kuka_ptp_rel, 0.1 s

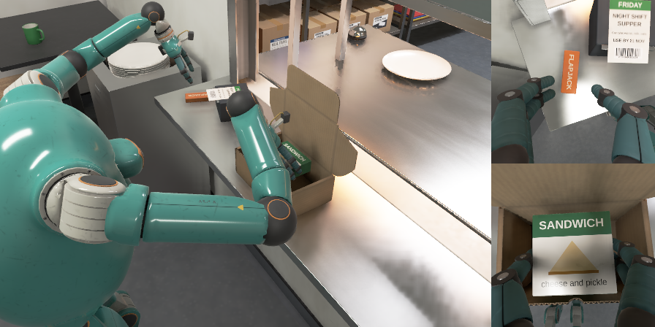R joints 76 44 -49 109 -128 99 -21, 536 -105 991, 49 -1 -87, -1 -100 0, 104, tips 0 -62 146, 12 60 147, -12 60 147. L joints 44 69 -6 89 -105 93 -97, 534 443 1007, 36 -15 -92, -38 -93 0, 55, tips 0 37 146, 12 -36 146, -12 -35 147. Torso joints 474. Base. Camera -38 -873 1737, 41 67 -62, 85 -52 -1

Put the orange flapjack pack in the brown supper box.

R: PTP_REL {A1 -1.03, A2 -0.34, A3 -0.98, A4 -0.73, A5 -1.34, A6 -1.49, A7 -0.10}
R: GRIP(89.3)
L: PTP_REL {A1 0.30, A2 -0.62, A3 -0.90, A4 -1.44, A5 -0.37, A6 -0.64, A7 -1.58}
L: GRIP(55.6)
